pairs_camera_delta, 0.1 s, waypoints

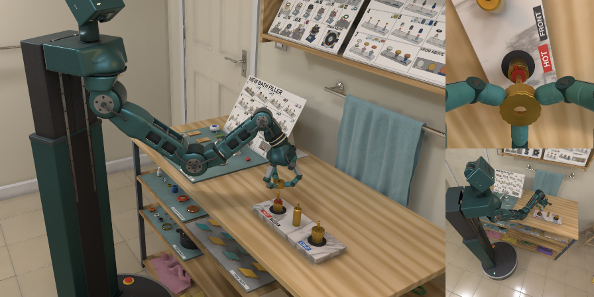R 189 125 1577, -3 91 42, -96 -14 24, 34, tips 0 -25 136, 22 13 136, -22 13 136. Base. Camera 899, 1 -91 -42

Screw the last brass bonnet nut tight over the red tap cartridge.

position x=+2 y=+8 z=+2 rotation rx=-0.3 ry=-0.2 rz=-0.8 grip=-14 thumb thumb_x=+0 thumb_y=+12 thumb_z=-6 index index_x=-15 index_y=-10 index_z=-9 middle middle_x=+16 middle_y=-12 middle_z=-11 | base forward=+0 left=+0 turn_left=+0.1
